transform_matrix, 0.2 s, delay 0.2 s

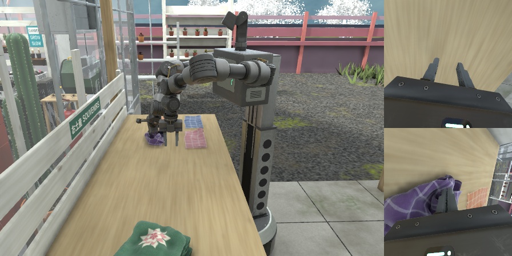R 532 -218 844, 2 -68 -73, 2 -73 68, 2. L 509 173 927, 0 -1 -100, -95 32 0, 43. Base. Camera 854 1376 1486, -33 -87 -36, -94 35 0
right matrix: 1.000 0.019 0.018 0.532 0.026 -0.732 -0.681 -0.218 0.000 0.681 -0.732 0.844; gripper: 0.002
left matrix: -0.322 -0.947 0.002 0.509 -0.947 0.322 -0.006 0.173 0.005 -0.004 -1.000 0.927; gripper: 0.043
base: 0.000 0.000 0.000

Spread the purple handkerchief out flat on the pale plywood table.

right matrix: 0.990 -0.134 -0.041 0.531 -0.132 -0.790 -0.598 -0.222 0.048 0.598 -0.800 0.862; gripper: 0.000
left matrix: -0.322 -0.947 0.002 0.507 -0.947 0.322 -0.006 0.168 0.005 -0.004 -1.000 0.927; gripper: 0.040
